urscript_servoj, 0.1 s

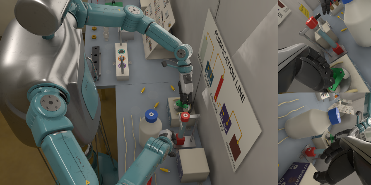R joints 65 65 -89 117 66 -29 -38, 430 -202 179, 47 -4 -88, 8 100 0, 36, tips 15 21 125, 21 72 126, 4 71 125. L joints 71 23 -88 63 105 -49 -52, 526 68 143, 0 0 -100, -18 98 0, 24, tips 16 -27 124, 21 -66 125, 4 -65 125. Torso joints 473. Base. Camera 252 -710 1146, 6 64 -77, 100 -8 1
servoj([1.1270, 1.1311, -1.5541, 2.0371, 1.1573, -0.5108, -0.6708]) # right
rq_move(161) # right
set_thumb([0.015, 0.021, 0.125]) # right
set_index([0.021, 0.072, 0.126]) # right
set_middle([0.004, 0.071, 0.125]) # right
servoj([1.2443, 0.3985, -1.5417, 1.1025, 1.8275, -0.8540, -0.9025]) # left
rq_move(192) # left
set_thumb([0.016, -0.027, 0.124]) # left
set_index([0.021, -0.066, 0.125]) # left
set_middle([0.004, -0.065, 0.125]) # left
set_torso([0.473])
set_base([0.000, 0.000, 0.0000])

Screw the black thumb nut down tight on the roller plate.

servoj([1.1267, 1.1304, -1.5538, 2.0374, 1.1559, -0.5114, -0.6691]) # right
set_middle([0.004, 0.072, 0.125]) # right
servoj([1.2701, 0.4547, -1.6165, 1.2389, 1.6787, -0.7111, -0.5580]) # left
rq_move(186) # left
set_thumb([0.015, -0.027, 0.124]) # left
set_index([0.021, -0.068, 0.125]) # left
set_middle([0.004, -0.067, 0.125]) # left
